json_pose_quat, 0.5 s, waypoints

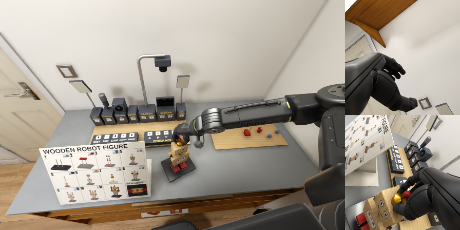R 423 -113 1083, -9 9 -99, 71 70 0, 15, tips 12 26 104, 17 55 106, -1 51 104, -9 34 52, -17 33 47. L 461 362 1430, 78 -19 -59, -62 -13 -77, 50, tips 13 -8 104, 17 -71 106, 3 -70 105, -11 -71 102, -23 -72 92. Base. Head -12 48. Camera 130 -16 1600, 65 -14 -74, -21 -98 0
{"right": {"position": [0.423, -0.113, 1.083], "rotation": [0.056, -0.384, -0.921, -0.023], "gripper": 0.015, "thumb": [0.012, 0.026, 0.104], "index": [0.017, 0.055, 0.106], "middle": [-0.001, 0.051, 0.104], "ring": [-0.009, 0.034, 0.052], "little": [-0.017, 0.033, 0.047]}, "left": {"position": [0.461, 0.362, 1.430], "rotation": [0.228, -0.643, 0.619, -0.388], "gripper": 0.050, "thumb": [0.013, -0.008, 0.104], "index": [0.017, -0.071, 0.106], "middle": [0.003, -0.070, 0.105], "ring": [-0.011, -0.071, 0.102], "little": [-0.023, -0.072, 0.092]}, "base": [0.000, 0.000, 0.000], "head": [-0.217, 0.837]}

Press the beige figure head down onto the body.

{"right": {"position": [0.422, -0.113, 1.081], "rotation": [0.054, -0.475, -0.878, -0.028], "gripper": 0.000, "thumb": [0.017, 0.062, 0.084], "index": [0.016, 0.029, 0.094], "middle": [0.004, 0.039, 0.098], "ring": [-0.008, 0.034, 0.049], "little": [-0.017, 0.033, 0.044]}, "left": {"thumb": [0.012, -0.008, 0.104], "index": [0.018, -0.071, 0.106]}}
